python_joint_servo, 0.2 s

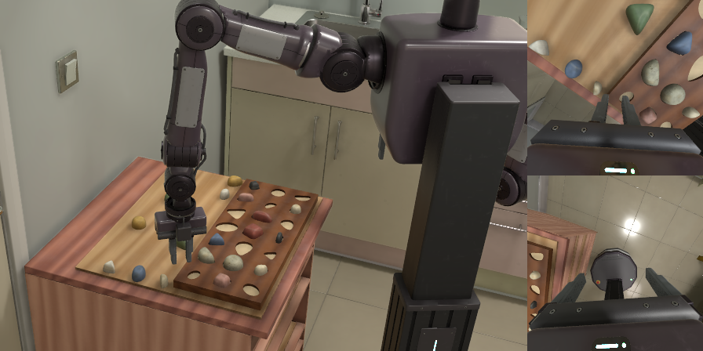R joints -1 1 -31 115 0 -114 31, 373 -44 983, 0 0 -100, 0 -100 0, 110. L joints 3 110 -94 107 1 3 -80, 63 555 881, 0 -1 -100, 19 -98 1, 24. Torso joints 867. Base. Camera -1308 551 1915, 85 -11 -51, -10 -99 5
right.servo_j([-0.020, 0.014, -0.538, 2.008, 0.005, -1.983, 0.533])
right.gripper.move(0.110)
left.servo_j([0.057, 1.916, -1.641, 1.861, 0.014, 0.058, -1.403])
left.gripper.move(0.024)
torso.move(0.867)
base.move(0.000, 0.000, 0.000)

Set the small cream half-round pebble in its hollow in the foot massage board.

right.servo_j([-0.020, 0.014, -0.537, 2.007, 0.005, -1.983, 0.533])
left.servo_j([0.041, 1.875, -1.653, 1.739, 0.039, 0.139, -1.443])
